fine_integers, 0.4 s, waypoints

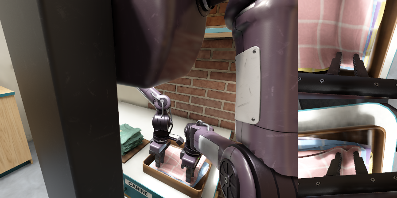R 276 -73 31, 0 0 -100, -100 -2 0, 26. L 273 69 30, 0 -1 -100, -100 -2 0, 26. Base. Camera -225 -207 530, 78 54 -32, 57 -82 1
27584,-7326,3077,22383,-21998,0,2616,27333,6932,3047,22368,-21994,64,2560,0,0,0

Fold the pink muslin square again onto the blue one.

27518,-7491,2884,22362,-21982,37,2609,27314,6836,3029,22374,-22018,68,2559,-9,6,-3
